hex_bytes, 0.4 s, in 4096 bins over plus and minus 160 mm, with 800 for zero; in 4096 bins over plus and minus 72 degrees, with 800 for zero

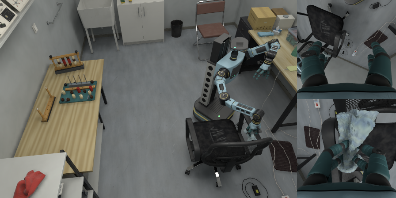R 792 1520 961, 5 99 -14, -100 5 -6, 6, tips 21 2 129, 19 24 130, -19 15 128, -19 -8 126. L 957 1318 1429, -20 94 -27, 89 29 34, 112, tips 19 66 131, 19 -66 131, -19 -66 131, -19 66 131. Base. Camera 2262, -4 74 68, 100 5 0

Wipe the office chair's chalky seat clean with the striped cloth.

63DB2D9B27C175D81BFFF8008008008008008008008008008008008007FE7FD802800800800000800800800800800800800800800800800800800800800
